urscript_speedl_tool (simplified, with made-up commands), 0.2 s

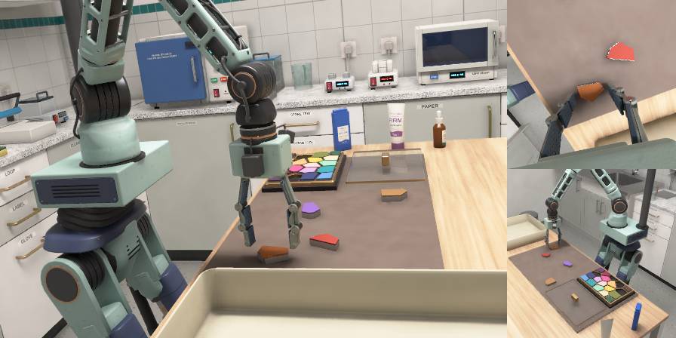R -13 388 910, 1 100 -1, 92 -1 -38, 75. Base. Camera 447, -3 27 96, 99 12 0

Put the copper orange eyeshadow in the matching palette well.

speedl(in_tool([-0.003, 0.002, 0.046, 0.00, 0.00, 0.00]), a=5)
rq_move(116)
set_base([0.000, 0.000, 0.00])
